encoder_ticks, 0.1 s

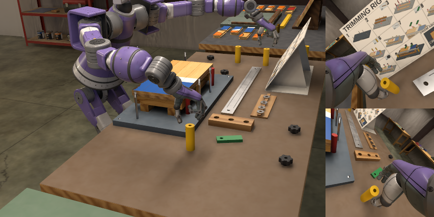R joints 115 41 -87 44 120 -70 -63, 654 -291 125, 0 0 -100, 50 86 0, 51, tips 15 14 124, 23 80 125, 6 80 125, -10 40 65. L joints 103 82 -76 51 101 -53 -20, 480 683 125, 0 0 -100, -97 -26 0, 54, tips 15 -12 124, 24 -81 125, 7 -82 125, -10 -40 66. Torso joints 401. Base. Camera 1357 -1251 716, -59 69 -42, 78 63 -5
3355,2515,1063,2551,3414,1255,1330,51,15,14,124,23,80,125,6,80,125,-10,40,65,3225,2977,1187,2627,3193,1447,1817,54,15,-12,124,24,-81,125,7,-82,125,-10,-40,66,401,0,0,2048

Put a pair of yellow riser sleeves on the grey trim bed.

3356,2515,1063,2552,3413,1256,1330,54,15,12,124,23,81,126,6,81,125,-10,40,66,3225,2977,1187,2627,3193,1446,1817,54,14,-13,124,24,-80,125,6,-81,125,-10,-40,67,401,0,0,2048
